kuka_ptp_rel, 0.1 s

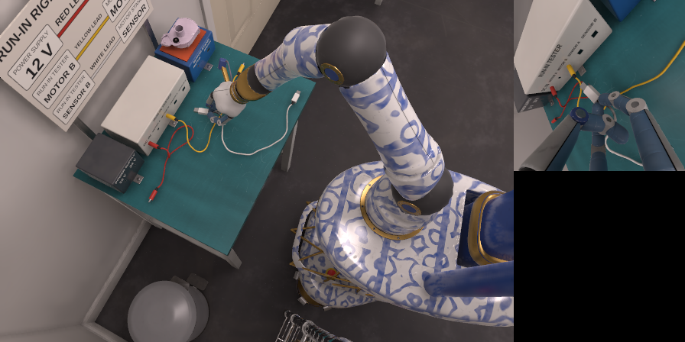R joints 17 35 -7 118 -76 -22 -129, 575 -138 83, 59 8 -81, -80 -12 -59, 14, tips 0 28 102, 8 2 144, -8 2 144. Torso joints 539. Base. Camera 291 287 1021, 11 -30 -95, -96 -29 -2

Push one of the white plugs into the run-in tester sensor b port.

PTP_REL {A1 -1.50, A2 1.38, A3 -1.42, A4 -1.03, A5 5.41, A6 1.09, A7 -1.85}
GRIP(0.0)
